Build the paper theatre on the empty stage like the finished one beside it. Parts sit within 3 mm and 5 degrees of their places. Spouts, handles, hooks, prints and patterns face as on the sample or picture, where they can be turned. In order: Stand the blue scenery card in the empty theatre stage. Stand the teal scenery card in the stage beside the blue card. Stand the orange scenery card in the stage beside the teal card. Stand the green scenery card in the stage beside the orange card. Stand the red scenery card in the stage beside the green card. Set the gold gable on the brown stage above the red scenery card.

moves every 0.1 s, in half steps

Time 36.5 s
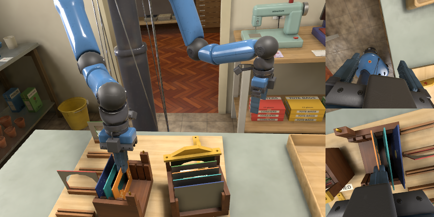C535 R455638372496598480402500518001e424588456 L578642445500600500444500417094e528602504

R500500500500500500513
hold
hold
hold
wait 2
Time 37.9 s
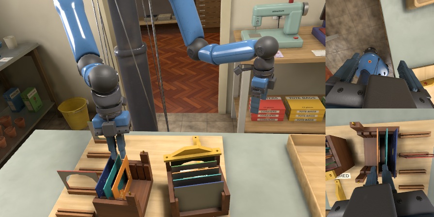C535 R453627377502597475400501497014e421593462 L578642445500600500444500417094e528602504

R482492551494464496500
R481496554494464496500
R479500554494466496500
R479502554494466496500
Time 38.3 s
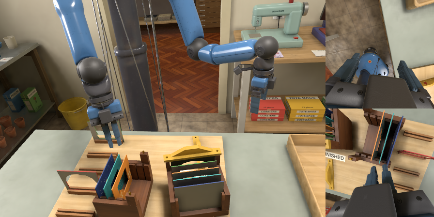C535 R449626388512595472405503470014e414600474 L578642445500600500444500417094e528602504

R480504556494464496500
R479506559493464494500
R480506561495466493500
R480506561496466495500
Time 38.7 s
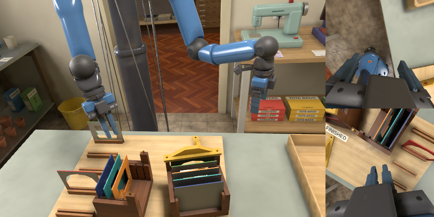C535 R444627401524593472417505445014e408606487 L578642445500600500444500417094e528602504

R477506559494464496500
R479506559493464494500
R480508561495464493500
R479508559495464493500
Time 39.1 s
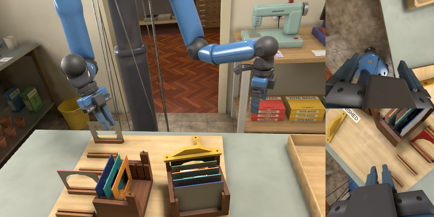C535 R440628415535590476435505424014e402608500 L578642445500600500444500417094e528602504

R479508559496466495500
R481510558496466495500
R482510556495464493500
R482510551495464493500
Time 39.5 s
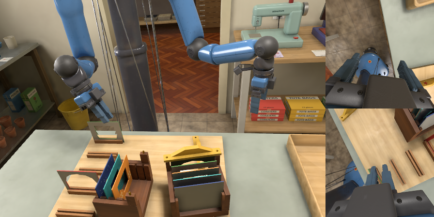C535 R435630428545588484458505409014e400609511 L578642445500600500444500417094e528602504

R484510544496466495500
R489510534498470494500
R493510522499476496500
R496508512501482496500
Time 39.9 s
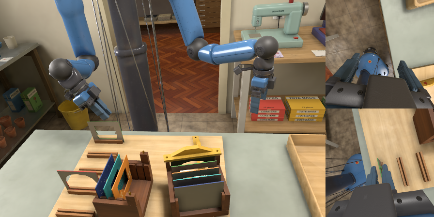C535 R433632435551585492480503402014e400609515 L578642445500600500444500417094e528602504

R499504504501488497500
R501502502500494500500
hold
hold
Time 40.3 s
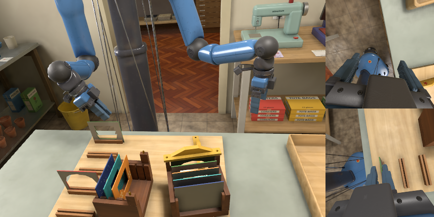C535 R433633436553585496486504401014e400609514 L578642445500600500444500417094e528602504

hold
R498512501
R497524499
R499532498
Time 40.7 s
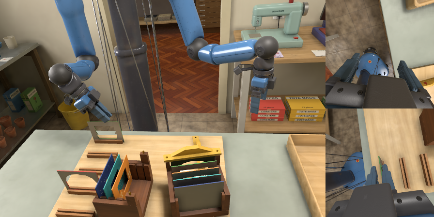C535 R433637436553585496486504401014e400609515 L578642445500600500444500417094e528602504

R500532500
R500526500
R500520500
hold
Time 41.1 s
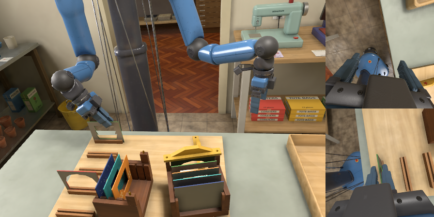C535 R433642436553585496486504401014e400608517 L578642445500600500444500417094e528602504

hold
hold
R498500501
R498500501498500501486
R500500500
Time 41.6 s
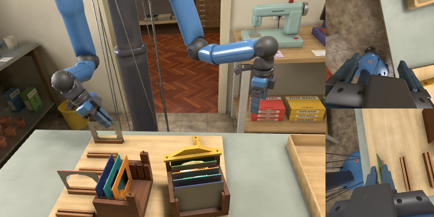C535 R432642436553585495486503401014e400608517 L578642445500600500444500417094e528602504

hold
hold
hold
hold
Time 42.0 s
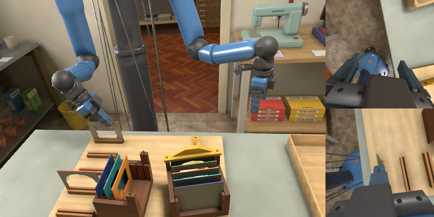C535 R433642436552585495486503401001e400608517 L578642445500600500444500417094e528602504

R500496500
R500482500
R501466497500502500500
R507454489500508500500
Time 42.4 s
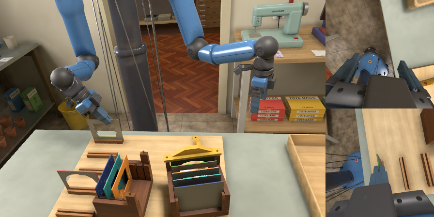C535 R433638436552585495485503401001e400609516 L578642445500600500444500417094e528602504

R512446481499516498500
R519450470499526498500
R525458459500532500500
R529462451500534500500
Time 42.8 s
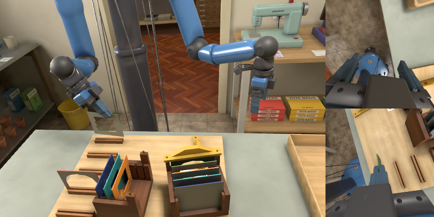C535 R437628429551585485468503405001e400609511 L578642445500600500444500417094e528602504

R530464449499536498500
R531466446499536498500
R535468445500536500500
R536470442500536500500
